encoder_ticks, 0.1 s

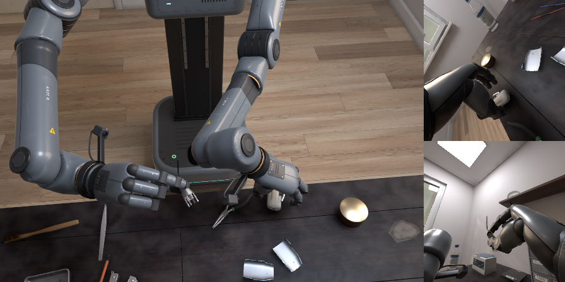R joints 91 41 -115 35 -114 -64 -87, 762 -71 272, 19 94 -27, 52 14 84, 1, tips 16 34 123, 24 58 125, 6 45 63, -14 43 56. L joints 63 -5 -13 39 -19 -113 92, 667 140 46, -19 4 -98, -21 -98 0, 58, tips 17 -10 124, 27 -84 125, 6 -84 125, -13 -40 67. Torso joints 516. Camera 1082 -44 806, -61 6 -79, 9 100 0
3089,2512,741,2451,753,1323,1055,1,16,34,123,24,58,125,6,45,63,-14,43,56,2764,1996,1905,2490,1836,761,3100,58,17,-10,124,27,-84,125,6,-84,125,-13,-40,67,516

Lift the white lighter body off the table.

3089,2513,741,2452,753,1323,1054,0,18,42,121,23,50,122,6,45,63,-13,43,56,2759,1997,1901,2497,1834,766,3088,58,17,-9,124,27,-84,125,6,-84,125,-13,-40,67,516
